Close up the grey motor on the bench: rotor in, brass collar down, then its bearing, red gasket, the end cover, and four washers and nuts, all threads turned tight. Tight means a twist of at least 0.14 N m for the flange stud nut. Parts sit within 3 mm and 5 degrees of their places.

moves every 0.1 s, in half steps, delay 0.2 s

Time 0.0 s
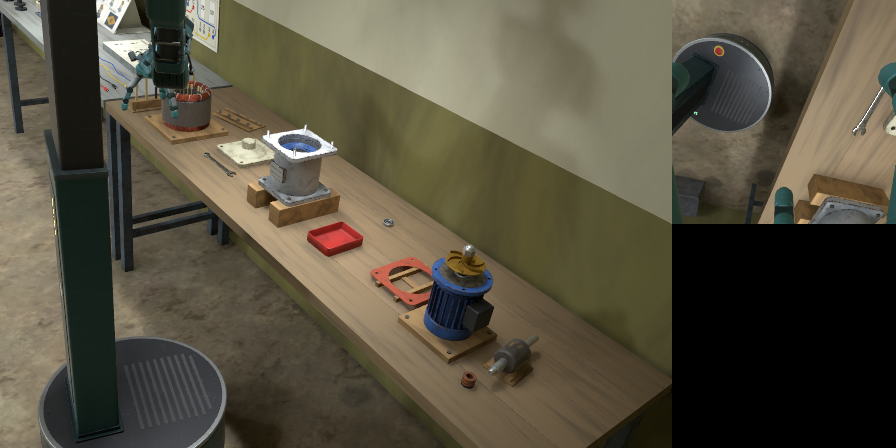C531 R390689713500600500590500543148t500416653i573542653m427542653e414641655

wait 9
R501498502
R508492504502506499500t500506500i495497500m505497500
R518486507502516499500t500512500i490494500m510494500
R530476510502530499500t500511500i490494500m510494500
R543468513503540498500t500509500i491495500m509495500
R551466511502548499500t500506500i491495500m509495500
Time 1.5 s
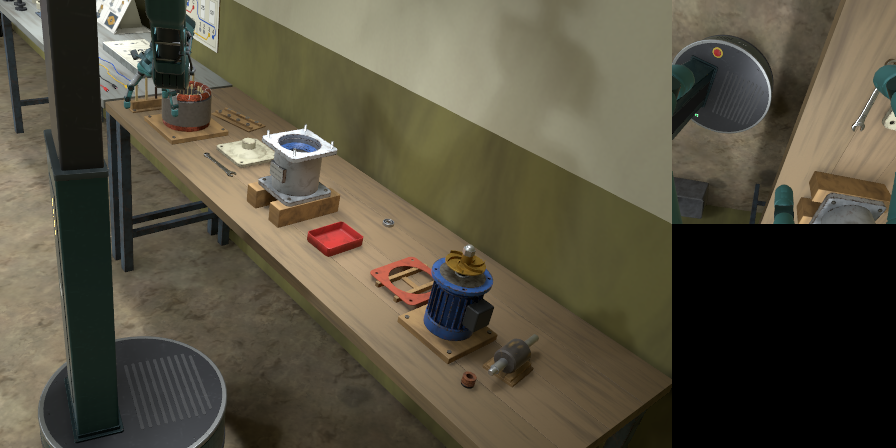C531 R392687713501600501593499538140t500422653i568539653m432539653e414641655

R556466507501554502500t500505500i491495500m509495500
R558468503502558503500t500505500i491495500m509495500
R558470500500558503500t500507500i491495500m509495500
R560470499500556503500t500508500i491495500m509495500
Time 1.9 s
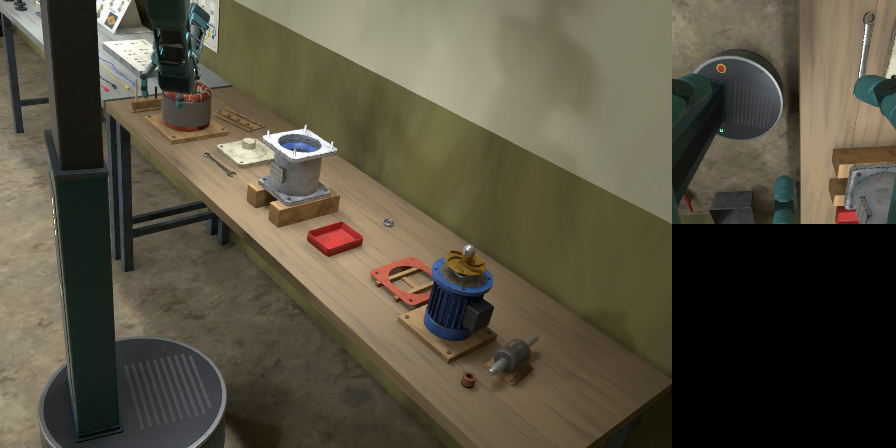C531 R402680716501600502600499503115t500432653i556532653m444532653e419643653

R563472497500556503500t500508500i490494500m510494500
R565474496498556501500t500508500i490494500m510494500
R566472494497556500500t500508500i490494500m510494500
R570472492497556500500t500508500i490494500m510494500
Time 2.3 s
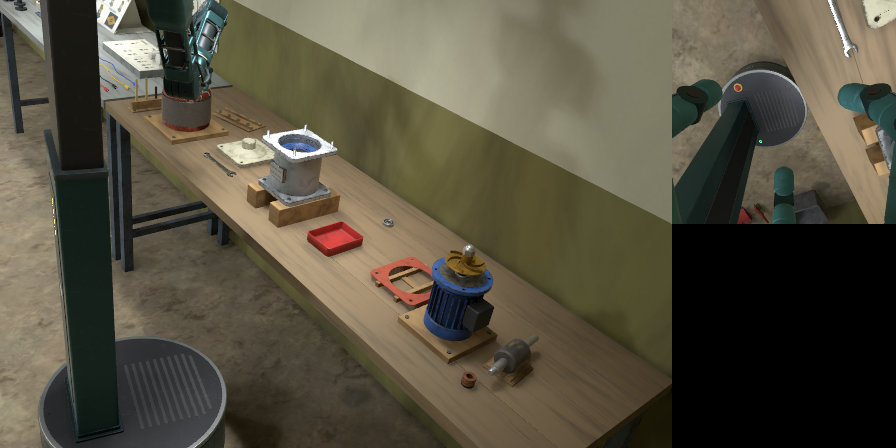C531 R415673716499600502592502461093t500441653i545526653m455526653e424644649

R573472490497556500500t500508500i489494500m511494500
R574472488499556498500t500511500i495497500m505497500
R574472488498556497500t500512500i495497500m505497500
R575472485498556497500t500513500
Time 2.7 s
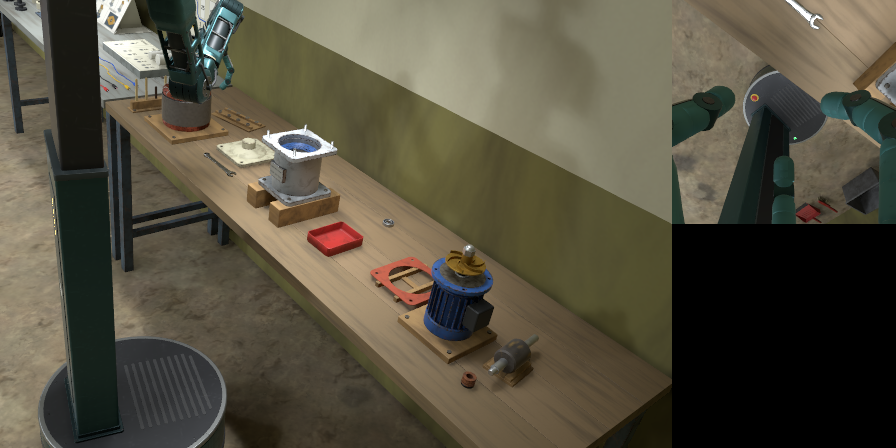C531 R430667714499600500567501426068t500451653i534519653m466519653e428645647

R573470484498556497500t500508498i487492496m513492496
R568472483499552498500t500502500i499500500m501500500
R558476483500546497500t500501500i502501500m498501500
R540482487502532499500
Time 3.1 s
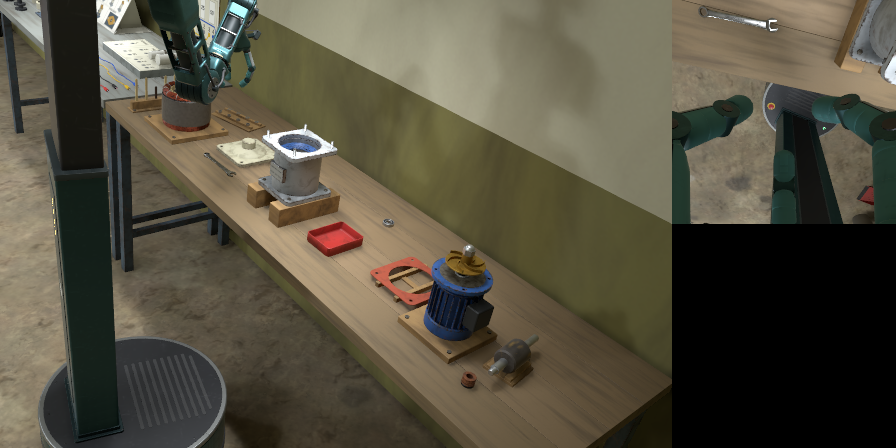C531 R447661711500600499531499405048t500465653i527516652m473516652e433644647

R524488492502520499500
R510494497t500501500
R503500500500502500500
hold
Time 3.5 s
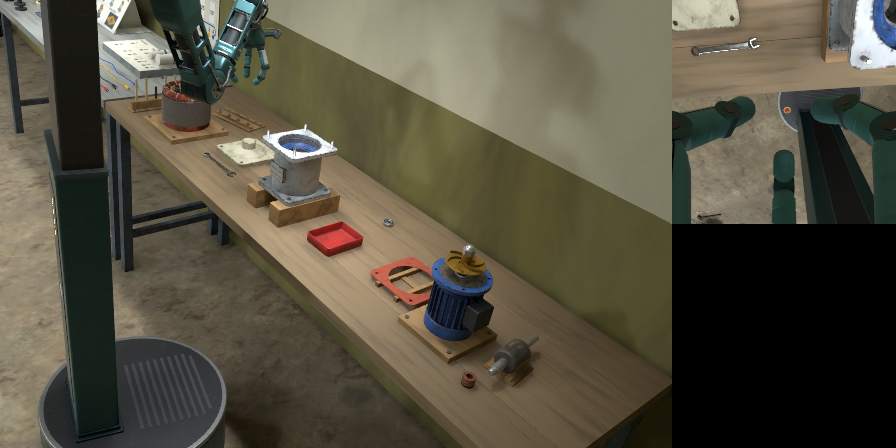C531 R456657708500600500505500400050t500466653i528516652m472516652e435644647

hold
hold
B500500493
B500500482
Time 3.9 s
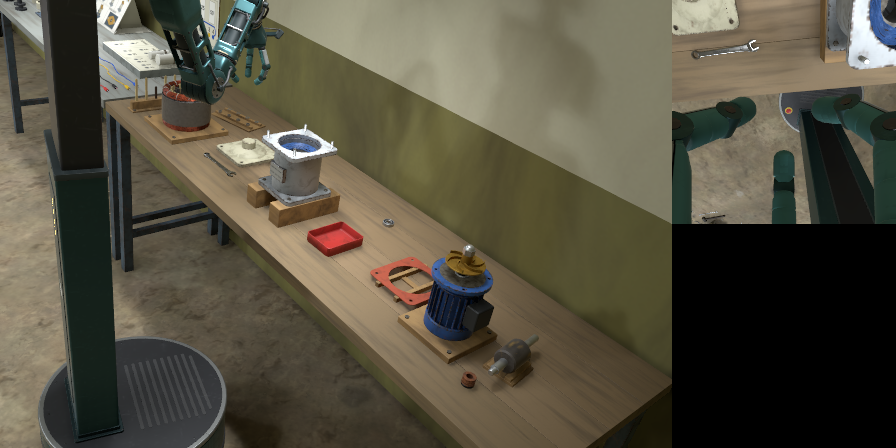C531 R457657708500600500504500400050t500467653i529517652m471517652e436644647

B500500468
R502498499 B500500456
R503498498 B500500445
B500500436
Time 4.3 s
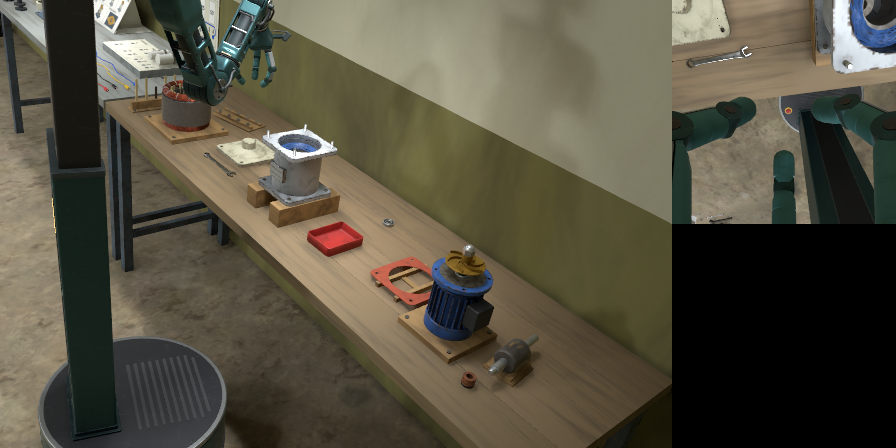C531 R461657706500600500499500400050t500467653i529517652m471517652e438644645

R500500497500502500500 B500500430
B500500426
R500500500 B500500425
B500500425
